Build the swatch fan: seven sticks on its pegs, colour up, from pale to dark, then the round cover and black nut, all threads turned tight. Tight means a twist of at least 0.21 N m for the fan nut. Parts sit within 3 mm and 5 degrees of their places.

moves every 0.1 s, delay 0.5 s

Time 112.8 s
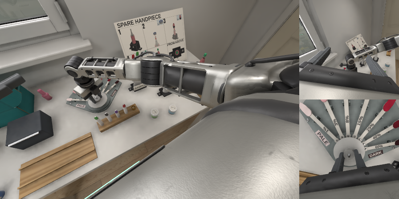C556 R433626337496600503553500585031e505562318 L423538301542507590583538459110e401582197 E468556

E626488
E601490
E565494
hold
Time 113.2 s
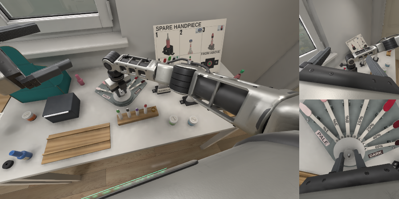C554 R469627352497600504578500563031e531562312 L449538322569507572565538434110e394583231 E487554

hold
hold
hold
hold
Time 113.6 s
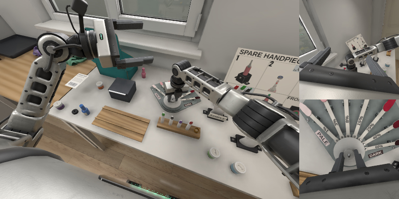C551 R537628350500600505599500512031e568563283 L503539335597507525520538410110e409583286 E519551

hold
R500500500500500500519
hold
hold
